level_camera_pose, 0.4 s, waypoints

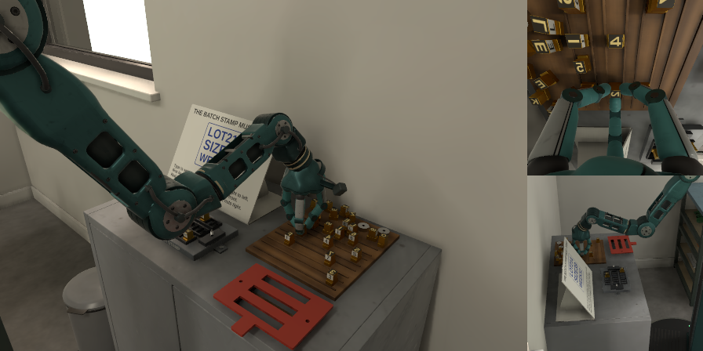R 83 489 760, 0 100 0, -95 0 -31, 13, tips 0 -16 153, 14 8 153, -10 6 151. Base. Camera 1426, 0 43 90, 100 0 0
R521622440500600500405500469013t500500500i500500500m500500500 B500500500

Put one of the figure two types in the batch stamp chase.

R514612442500600497405499468000t500505498i494496497m501499499
